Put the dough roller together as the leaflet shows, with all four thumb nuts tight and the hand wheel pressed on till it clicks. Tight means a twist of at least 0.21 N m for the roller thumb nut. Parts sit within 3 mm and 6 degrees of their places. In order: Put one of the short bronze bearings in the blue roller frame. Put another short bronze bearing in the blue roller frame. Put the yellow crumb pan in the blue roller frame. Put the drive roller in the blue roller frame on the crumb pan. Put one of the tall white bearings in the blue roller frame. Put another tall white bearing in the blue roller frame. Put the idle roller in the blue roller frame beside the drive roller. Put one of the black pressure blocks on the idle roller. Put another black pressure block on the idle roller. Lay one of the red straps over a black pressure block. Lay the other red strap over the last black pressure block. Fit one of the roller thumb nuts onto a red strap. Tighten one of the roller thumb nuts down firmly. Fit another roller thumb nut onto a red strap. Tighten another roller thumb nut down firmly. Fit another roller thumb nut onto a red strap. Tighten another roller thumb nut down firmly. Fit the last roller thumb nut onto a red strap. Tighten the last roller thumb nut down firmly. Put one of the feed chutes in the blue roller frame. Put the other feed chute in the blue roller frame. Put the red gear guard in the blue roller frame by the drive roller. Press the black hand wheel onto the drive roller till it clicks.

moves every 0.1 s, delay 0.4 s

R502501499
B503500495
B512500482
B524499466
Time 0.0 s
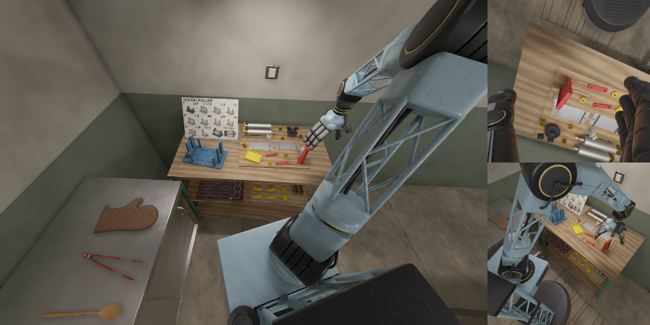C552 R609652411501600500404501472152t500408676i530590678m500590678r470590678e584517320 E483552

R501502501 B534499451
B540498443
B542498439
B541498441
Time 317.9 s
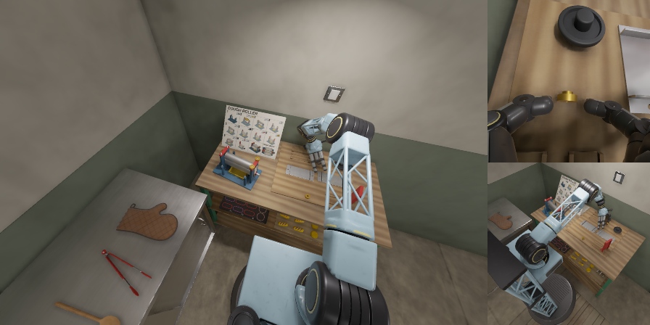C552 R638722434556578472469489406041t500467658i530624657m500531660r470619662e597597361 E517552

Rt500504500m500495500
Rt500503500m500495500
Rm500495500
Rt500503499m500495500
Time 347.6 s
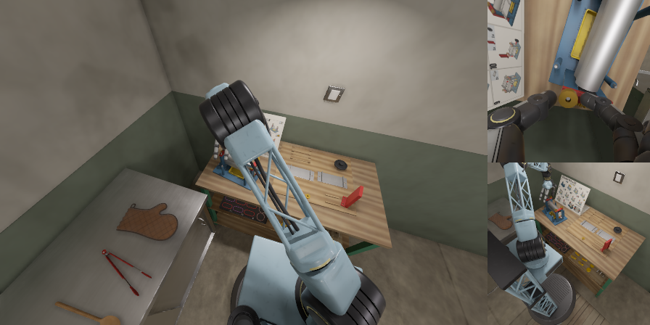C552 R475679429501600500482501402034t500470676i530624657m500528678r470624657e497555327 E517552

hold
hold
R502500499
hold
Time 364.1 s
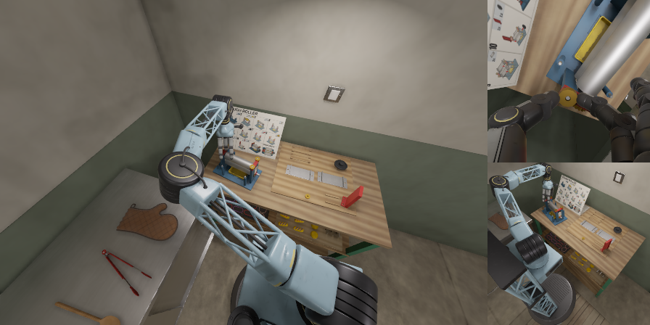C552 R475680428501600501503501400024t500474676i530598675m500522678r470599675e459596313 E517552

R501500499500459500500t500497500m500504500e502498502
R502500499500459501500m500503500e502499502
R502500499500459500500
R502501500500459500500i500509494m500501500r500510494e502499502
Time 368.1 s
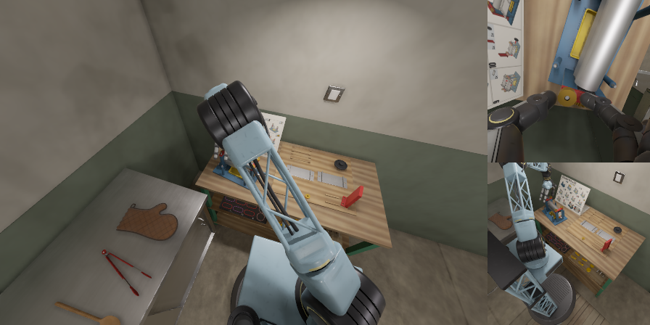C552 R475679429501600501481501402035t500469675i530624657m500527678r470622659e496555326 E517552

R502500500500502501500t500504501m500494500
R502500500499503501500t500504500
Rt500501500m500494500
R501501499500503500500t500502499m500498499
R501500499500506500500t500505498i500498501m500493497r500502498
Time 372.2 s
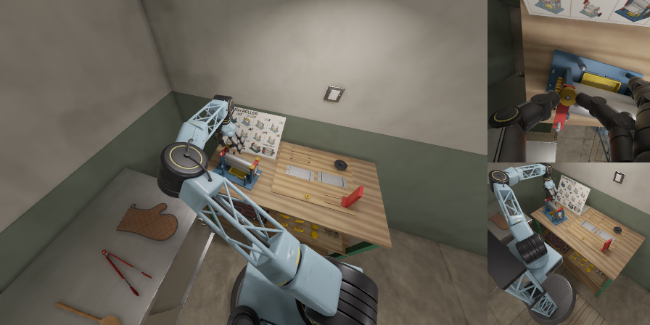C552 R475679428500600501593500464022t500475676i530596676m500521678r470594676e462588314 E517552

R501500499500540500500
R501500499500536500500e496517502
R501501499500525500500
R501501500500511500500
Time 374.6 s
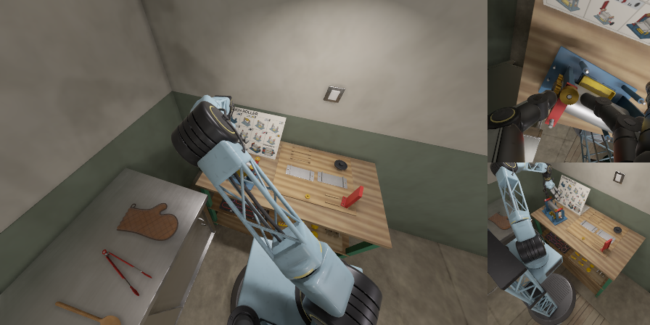C552 R476680428500600501600500502035t500470676i530617664m500528678r470618663e482563320 E517552

R502500500500455501500e508503510
R502500500500455500500
R501500500500455500500
R501500500500455500500
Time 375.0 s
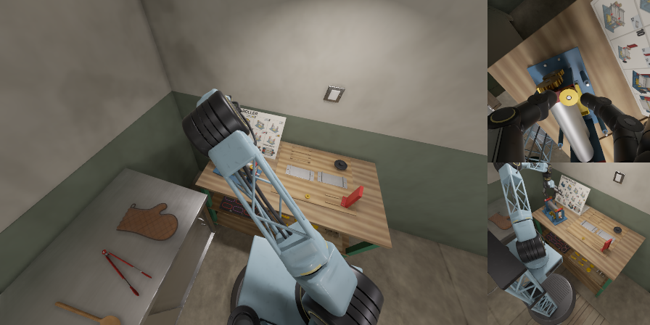C552 R476679429500600501582500558034t500470676i530624658m500528678r470625657e488559323 E517552

R502500500500454501500
R501501500500453501500e508506511
R501500500500453500500
R500500500500453500500
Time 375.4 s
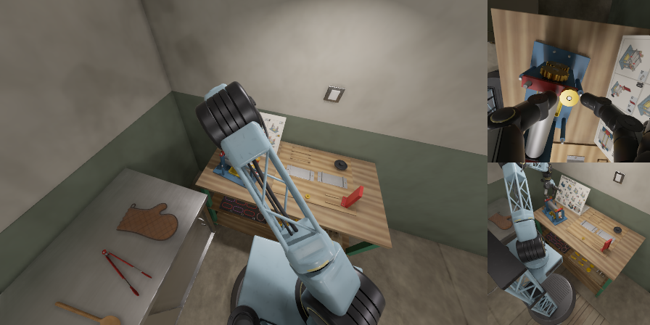C552 R476679429499600500519500598034t500470676i530624657m500528678r470624657e496555326 E517552

R501500500500456501500
R502501500500462501500
R501501499500474500500
R501500499501488500500
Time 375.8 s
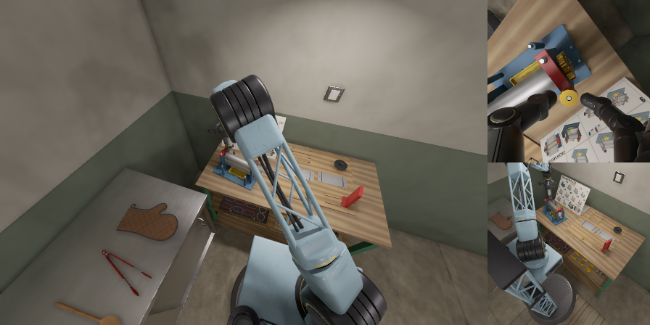C552 R475679429500600500450500587034t500470676i530624657m500528678r470624657e503553329 E517552

hold
hold
hold
R501501500499501500500t500504500m500496500
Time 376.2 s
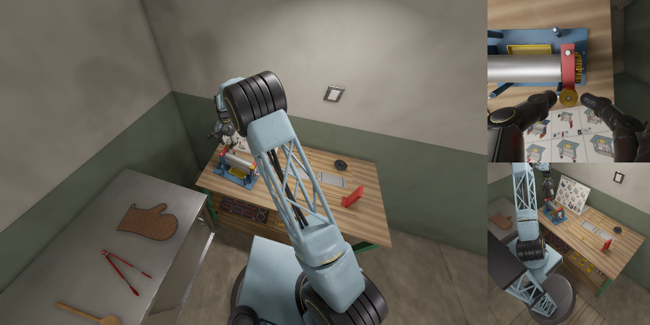C552 R475679429499600500415500553034t500470676i530624657m500528678r470624657e509551332 E517552

R501501500499502500500t500506500m500495500
R501501501500503500500m500495500
R501501500500503500500t500506500m500495500
R501501500500504500500t500500499m500495500
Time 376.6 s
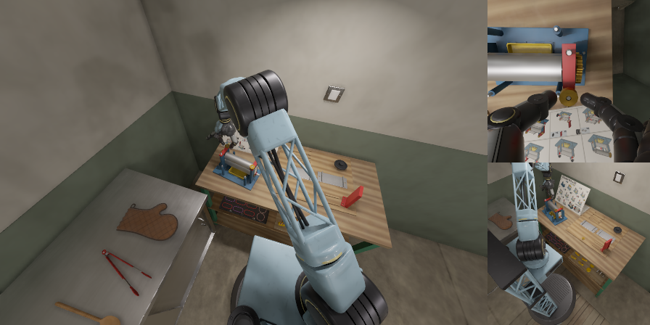C552 R475679429499600500415499553034t500470676i530624657m500528678r470624657e510551332 E517552

R501501500500506500500t500503499m500498499
R501501500500512500500t500506498i500497502m500493498r500499501e483513500
R502501499500519500500t500510497i500493506m500489496r500494505
R501501499500529500500t500511496i500492506m500487495r500492507
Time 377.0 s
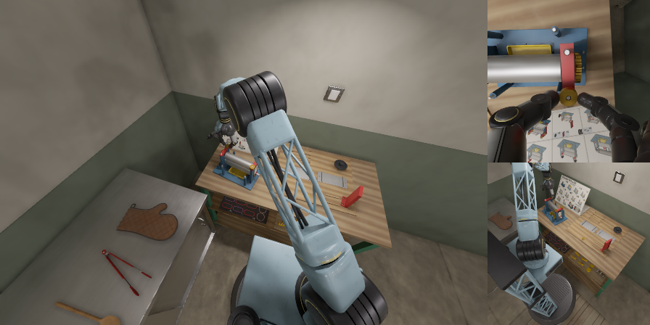C552 R475679429499600499417500556025t500474677i530624657m500523678r470624657e509551332 E517552

R501501499500540500500i500492506r500492506
R501501499500546500500t500510497i500492506r500492506
R501500499500546500500i500492505r500492506
R501500499500545500500i500492505r500492505e473517494
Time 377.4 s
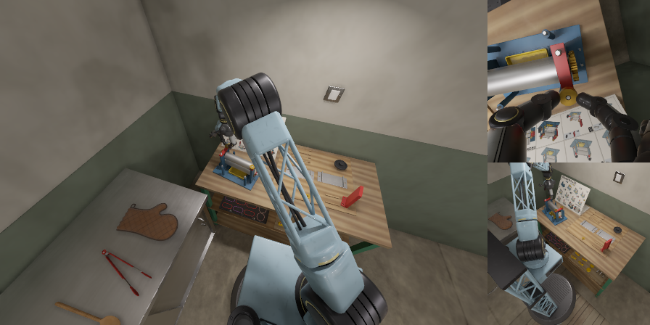C552 R476679429499600500428500570023t500475676i530621660m500521678r470623659e506552331 E517552

R501500499500546500500i500492505r500492505
R501500499500546500500i500492505
R501500499500545500500i500492505r500494504
R501500500500545499500i500491504r500494503
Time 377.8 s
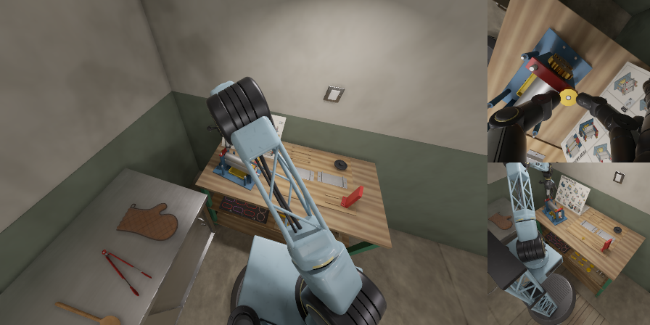C552 R476679429499600500492500600022t500475676i530610668m500521678r470612668e501554328 E517552

R501500500501545499500e474521494
R501500499501545500500
R501500499500542500500i500499501r500497501
R502501500500535500500
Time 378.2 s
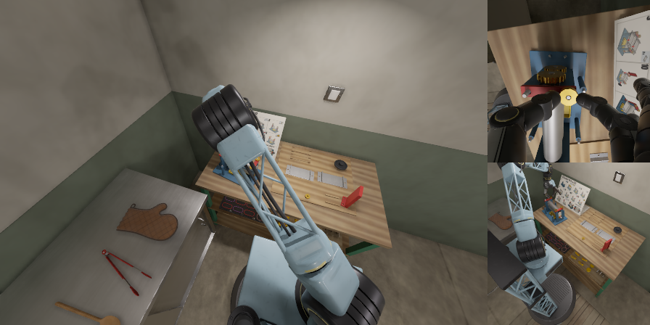C552 R476679429499600500557500582022t500476676i530600674m500521678r470603673e493556325 E517552

R502501500500523500500m500487495r500496502
R502501499500510500500
R502501500
hold
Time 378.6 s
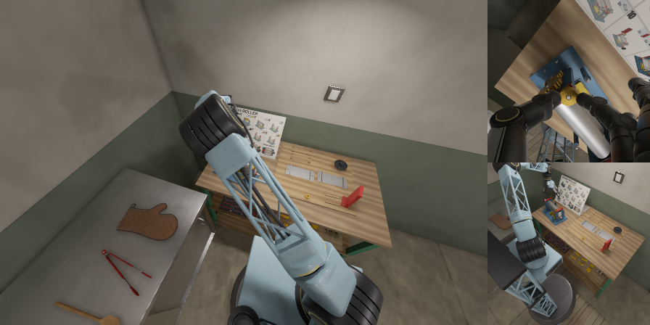C552 R476679429500600501593500537022t500476676i530595676m500522678r470599675e487560322 E517552

Rt500508497m500487496
Rt500504499m500494498
Rt500500501m500500501e489514501
Rt500499500m500501500
hold
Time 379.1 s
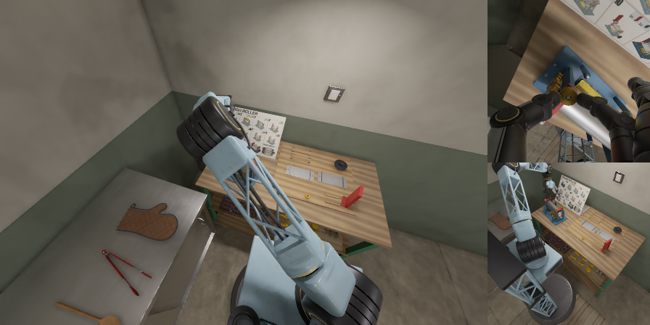C552 R476679429500600501598500518022t500476676i530595676m500522678r470595677e485561322 E517552

R501501500500501500500t500499499m500501499
Rm500502500
Rt500496500m500504500
Rt500496500
Ri500502499m500502500r500502499
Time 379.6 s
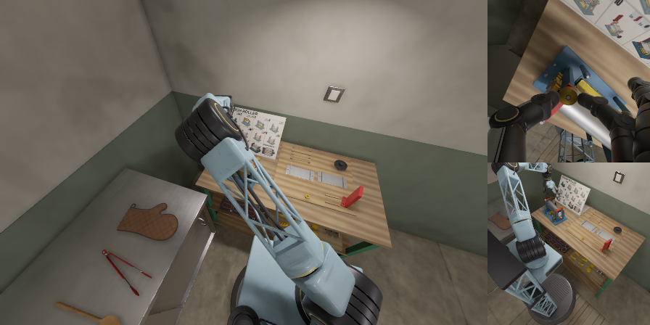C552 R476679429500600501598500518026t500474676i530595676m500523678r470595677e484562321 E517552

Ri500515492m500501500r500516491
Ri500517491r500519489
Ri500516490m500501500r500518489
R502501499i500514490r500515489
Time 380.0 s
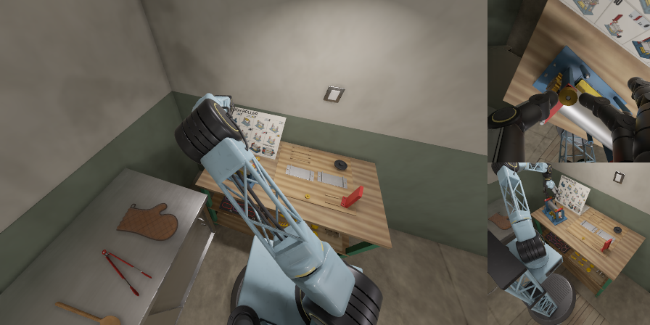C552 R476680429500600501599500517032t500471676i530595676m500526678r470595677e484562321 E517552

R502501499500501500500i500512491r500511491
R501502500i500509492
R501504500r500504497
R501506499i500504497
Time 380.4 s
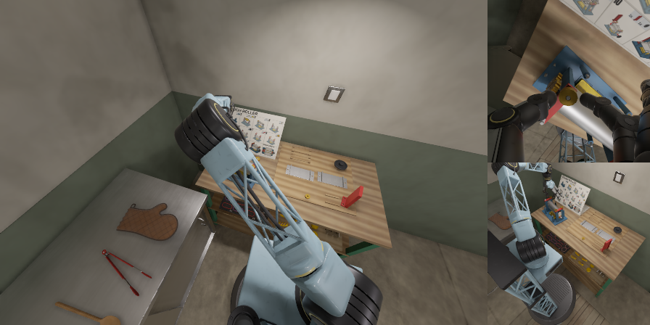C552 R476679429500600501599500517034t500470676i530611668m500527678r470613666e484562321 E517552

R502505499i500503497
Ri500504496
hold
hold
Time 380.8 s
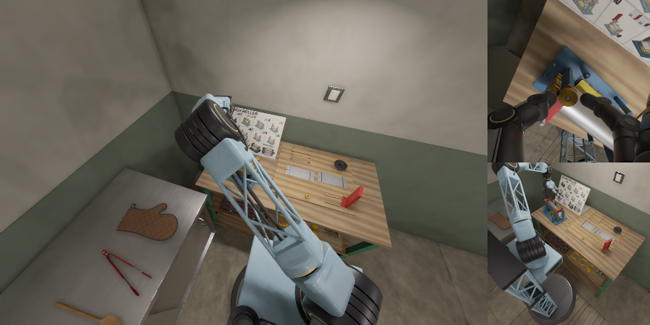C552 R476680429500600500599500516035t500470676i530621660m500528678r470623658e483563321 E517552

Rt500502500m500498500
R501500499501501500500t500505500m500495500
R501500499501502500500t500505500
R501500499500503500500t500505500m500495500
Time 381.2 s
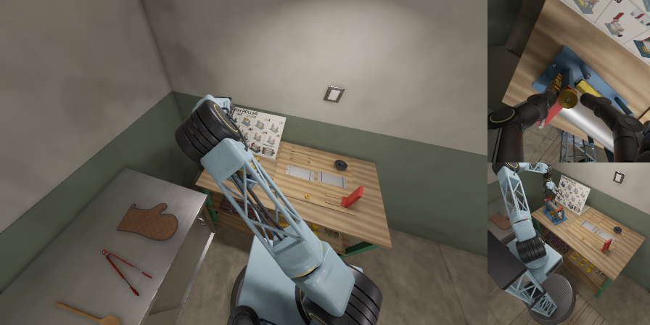C552 R476681429500600500599500516035t500470676i530624657m500528678r470624657e483563322 E517552

R502500499500503500500t500505500m500495500
R502500500500504500500t500505499i500499501m500493498
R501500499500505500500t500514495i500494505m500480492r500496503
R501501499500507500500t500522491i500493506m500468485r500493506
R501501500500510500500t500524489i500492506m500466483r500493506
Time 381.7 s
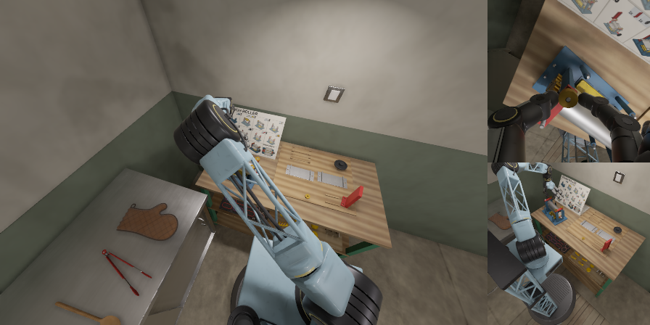C552 R476681429500600501599500513027t500474676i530625657m500524678r470624657e483563321 E517552

R501500500500514500500t500524490i500492506m500465483r500492506
R502500500500517500500i500492506r500492506
R502500501501518501500i500492505r500492506
R502500502501518501500i500492505r500492505
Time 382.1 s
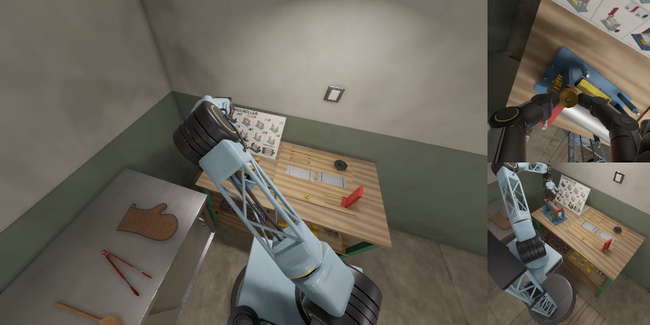C552 R476681428500600501600499506023t500475676i530620661m500522678r470621660e482563321 E517552

R502499503501519500500i500492505m500467484r500492505
R503499503500518500500i500492505
R503500503500513500500i500492504r500494503
R504500503501509500500i500493504
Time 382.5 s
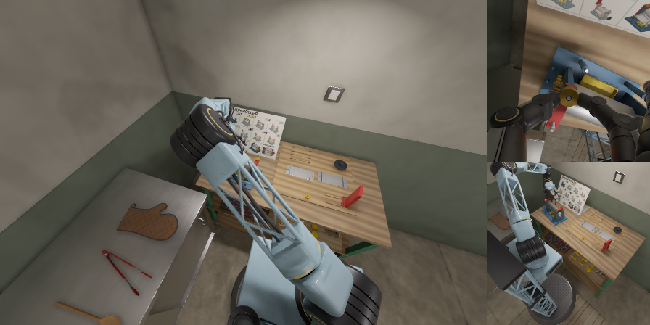C552 R475682428500600501599500483020t500477675i530611668m500520677r470612667e480565320 E517552

R504499503501507500500i500494503r500496502
R504499503500507500500r500496502
R504500503500507500500e492516503
R504500503501507500500e492515502
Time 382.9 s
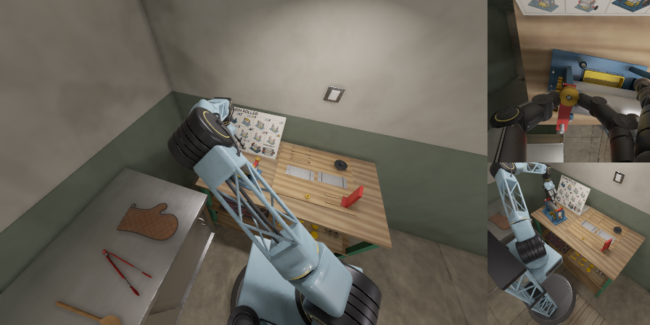C552 R475682428501600500592500461020t500477675i530601673m500520677r470603673e479566319 E517552

R504499503501507500500r500497501e493514502
R505499503501507500500
R505500503501507500500
R501501499500499500500
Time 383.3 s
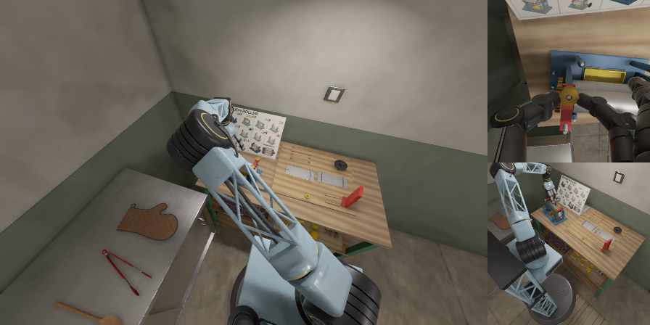C552 R475682428501600500588500453020t500477675i530595676m500520677r470598675e477567319 E517552

hold
hold
hold
hold
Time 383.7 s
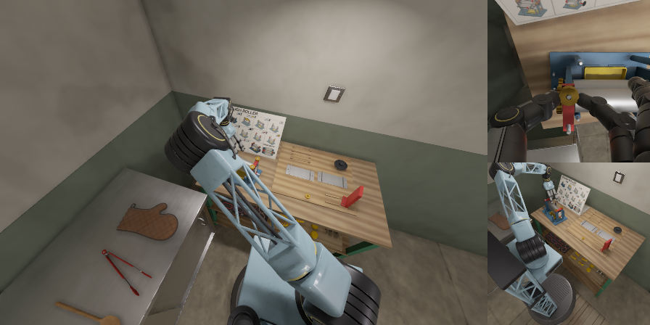C552 R475681428501600501585500447020t500477675i530595676m500520677r470595676e477568318 E517552

R503500501t500518493m500473488
R503499501t500507498m500489497
Rt500499500m500500501
R502498500m500501500
R502493500
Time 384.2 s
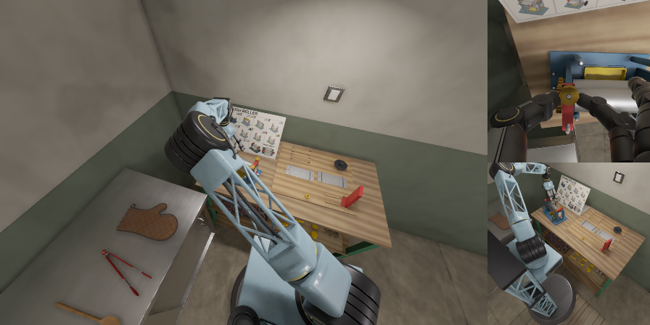C552 R474681427501600501586499449020t500477675i530595676m500520677r470595676e477568318 E517552

R502485500500499500500t500500499m500500499
R505471498500492500500t500498499m500502499
R509461495501483500500t500494500i500508496m500506500r500508496
R522457489502474500500t500491500i500517491m500509500r500517491e511472486
R536461481502467500500t500493501i500517490m500508501r500517490e516465483
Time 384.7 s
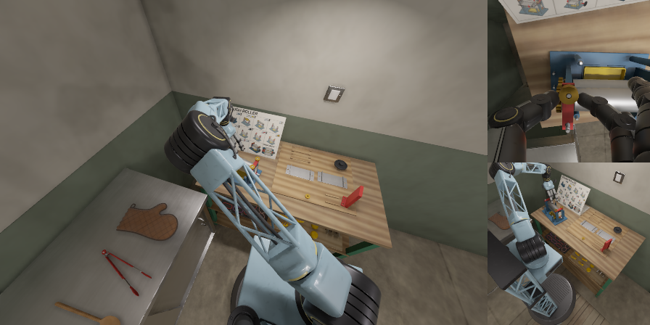C552 R475680427501600501586499449025t500474676i530595676m500523678r470595676e477567318 E517552

R548477475501465500500i500516489r500516489e521465485
R554495472501467500500i500513490r500514489
R557510472501470500500i500511492r500511492
R556517471501473500500t500499500r500507495
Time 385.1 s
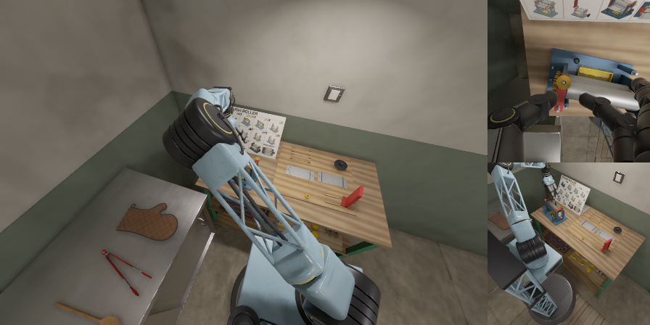C552 R479665425501600503595500470034t500470675i530603673m500527677r470603673e482555313 E517552

R557521470501475500500i500503497
R556522471501476500500e523488503
R556522471501477500500i500503497
R556522471500477500500i500503497r500501499
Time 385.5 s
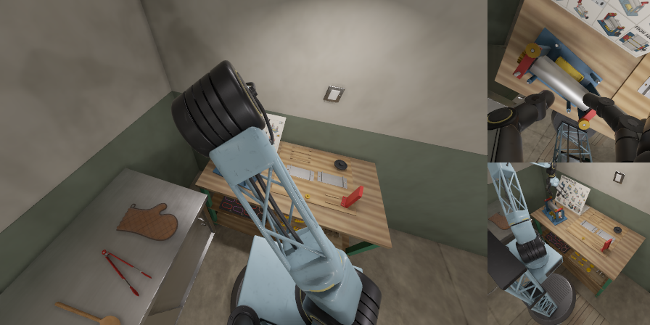C552 R497660415499600505599500514042t500466676i530620661m500532678r470620661e496537307 E517552

R556522472500477500500r500502498
R555522473501477500500
R551521473501478501500
R548519474500480501500i500503497e526499511
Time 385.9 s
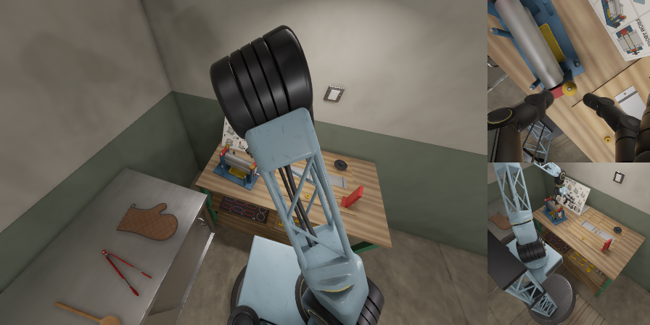C552 R524670401496600506584500554043t500466676i530621660m500532678r470623658e512528307 E517552

R547519476500481501500e523502512
R545518478500481501500
R544518478500481501500i500503497
R544518478500481501500
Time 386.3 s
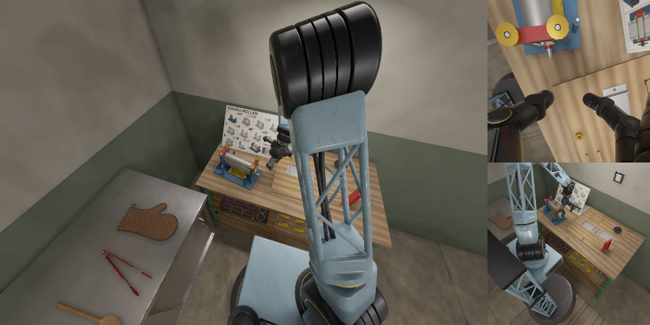C552 R546679389494600506561499579043t500466676i530620661m500532678r470623659e531523311 E517552

R542518478500481501500i500503497
R541519479500481501500i500506494
R540521480500479501500
R539522480500477501500
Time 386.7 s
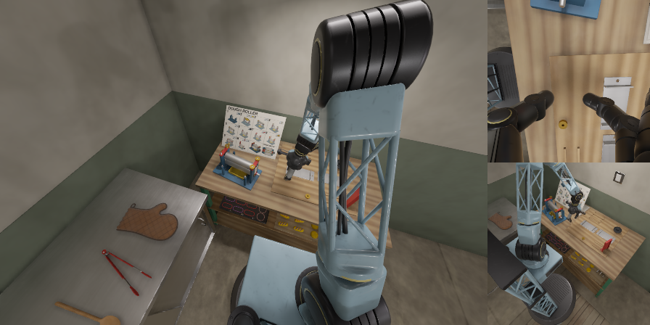C552 R565687379491599504536500593043t500466676i530619662m500532678r470623659e546523316 E517552

R537525481500477501500e526512514
R535530482500482501500e525517518
R529533486500487500500e523519519
R517529491500492500500e513517517
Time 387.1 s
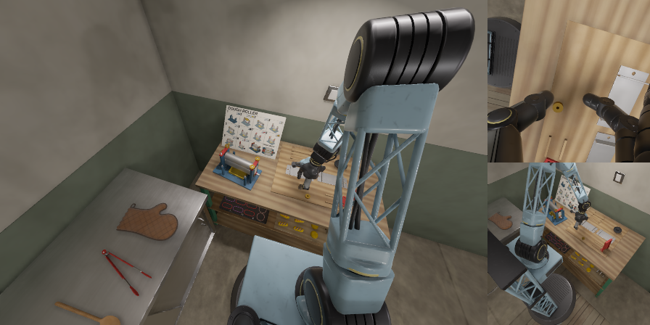C552 R582695370489599501507500600043t500466676i530618662m500532678r470623659e564525320 E517552

R507521496501495500500e502513513
R502512499e493507508
R501506500500500500500e489503505
hold
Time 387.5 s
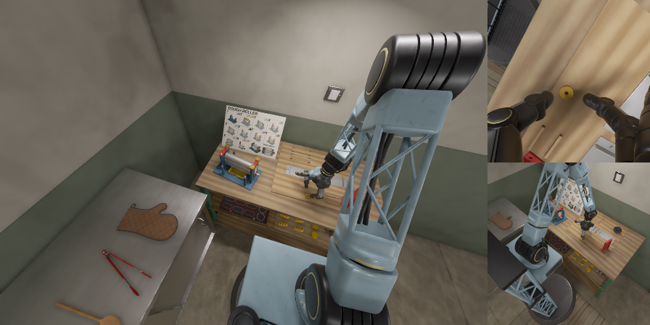C552 R596707363488599498479500598043t500465676i530619662m500532678r470623659e580533327 E517552

hold
hold
hold
hold
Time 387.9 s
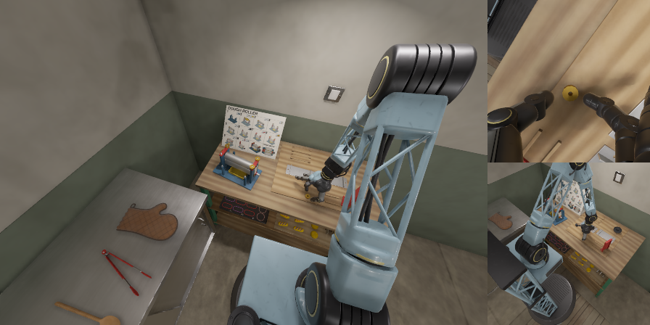C552 R598712362488599497474499597043t500465676i530619662m500532678r470623659e584536330 E517552

R501502500
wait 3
R501502500
R502504501
R502506501500499499500
R502507501
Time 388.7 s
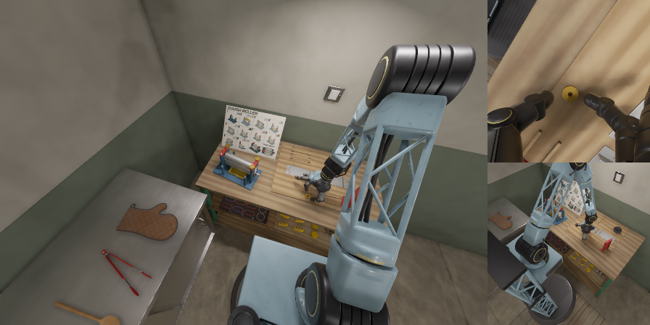C552 R598713362488599497475499597043t500465676i530619662m500532678r470623659e584537330 E517552

R502507501
R502507500
R501507500
R501507500
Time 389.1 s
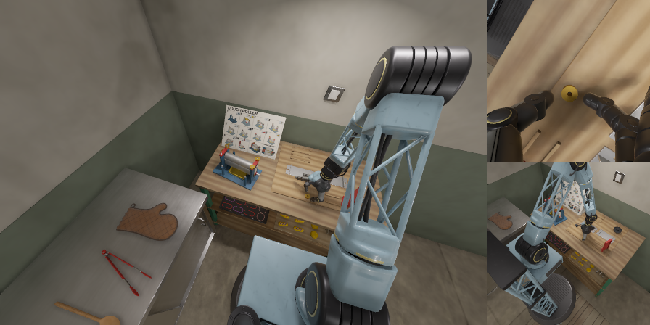C552 R598714362488599497474500596043t500465676i530619662m500532678r470623659e584537331 E517552

R501507500
R501507499
R500507499
R501507500
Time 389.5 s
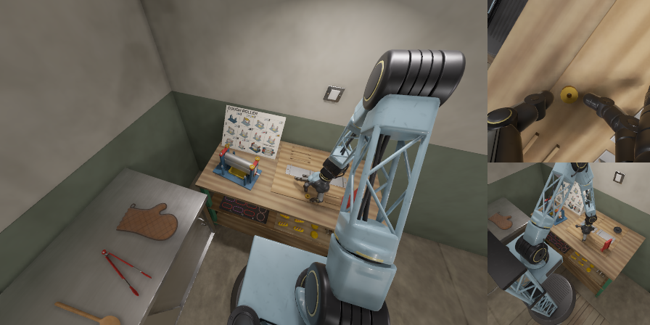C552 R598716363489599497474500596043t500465676i530619662m500532678r470623659e585539333 E517552

R502507500
R501506499
R501501499
hold
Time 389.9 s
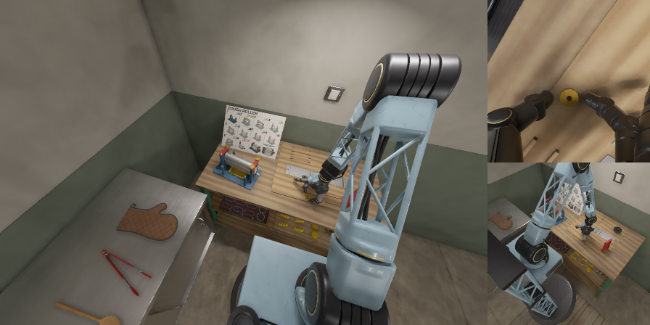C552 R598719363488599497474500596043t500465676i530619662m500532678r470623659e587541334 E517552

hold
hold
R501501500
hold
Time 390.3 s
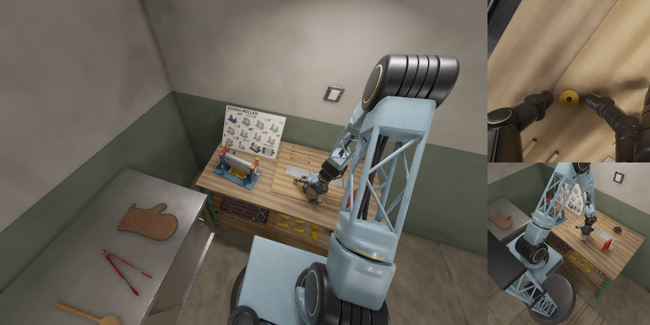C552 R598720363489599497474500596043t500466676i530619662m500532678r470623659e587542334 E517552

Rt500502500m500498500r500502498
Rt500505500m500495500
Rm500495500
Rt500505500m500495500
Rt500505500m500495500
Rt500505500m500495500
Rt500505500m500495500
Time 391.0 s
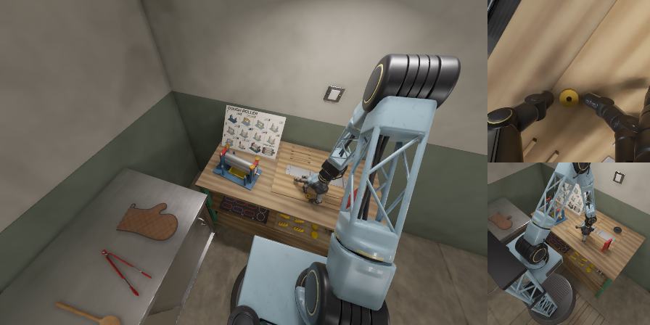C552 R598720363489599497474500596040t500467676i530619662m500531678r470622659e587542334 E517552

Rt500505500m500499500
Rt500502499i500505495m500495498r500502498
Rt500505498i500503498m500490496r500499500
Rt500508497i500498501m500484494r500495504
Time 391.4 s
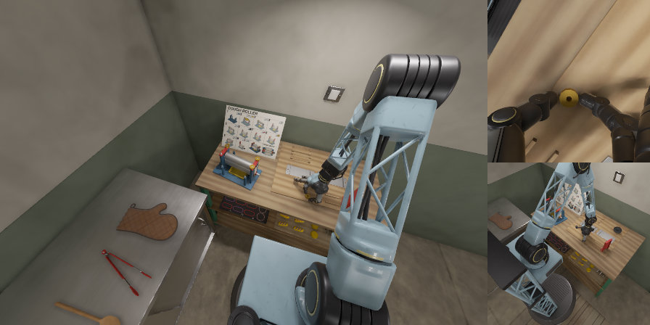C552 R598720363489599497474500596028t500473676i530619662m500525678r470622659e587542334 E517552

Rt500509497i500494504r500493506
R501500499i500492506m500486496r500494504
R501493499501499500500t500510497i500492505m500487496r500495503
R501483500501496500500i500492505r500496503
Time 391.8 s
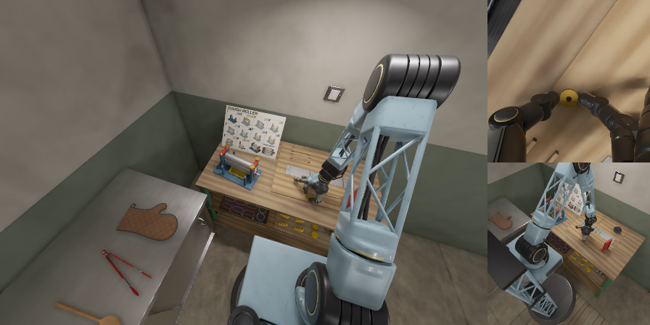C552 R598720363489599497474500596025t500474676i530619662m500523678r470620661e587542334 E517552

R498468500500486500500i500492505r500492505
R492457501499475500500i500492505r500494504
R480449501499466500500i500492505r500498501
R469448501499460500500i500493503r500498501
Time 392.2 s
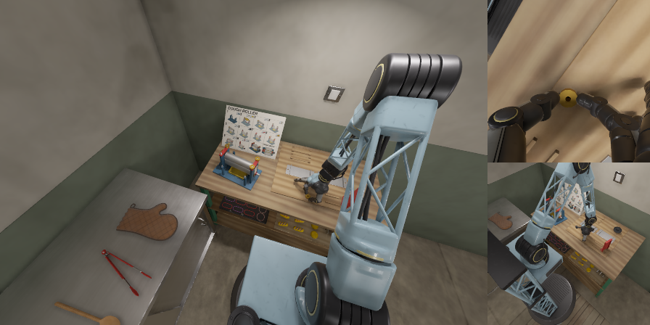C552 R598718363489599498473499596024t500475676i530612667m500522677r470610668e587541333 E517552

R457454502499457500500e454471468
R447463503499457500500e456478473
R440473503499459500500i500497501r500497501e459485479
R437480503499461500500e463490485
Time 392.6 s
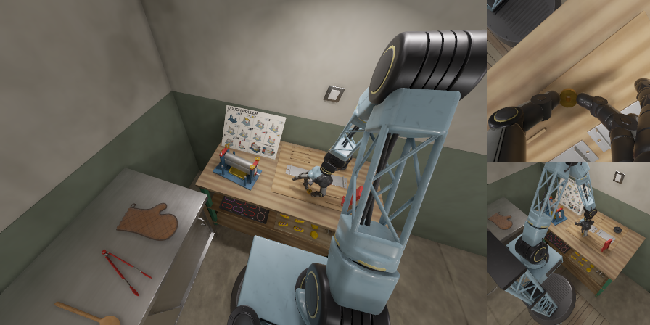C552 R596704363490599495449499586023t500475676i530603673m500522677r470605672e578529322 E517552

R435484506499464500500r500497501e465495491
R435485510500466500500r500496502e468498496
R436487514499467501500r500495502e469502501
R438487518499467501500
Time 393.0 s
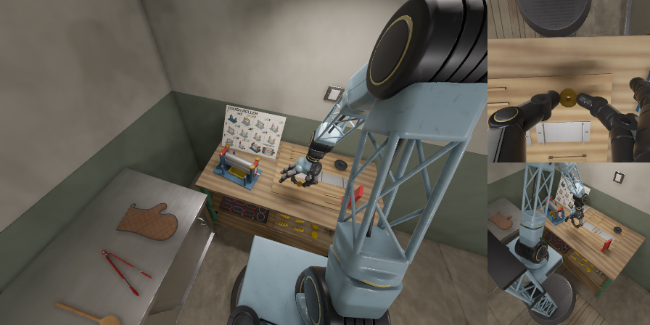C552 R576685364495599490408500540023t500475676i530597675m500522677r470603673e564518309 E517552

R439488522500465500500
R440488525500462500500
R441488528500461501500
R443489531500462501500
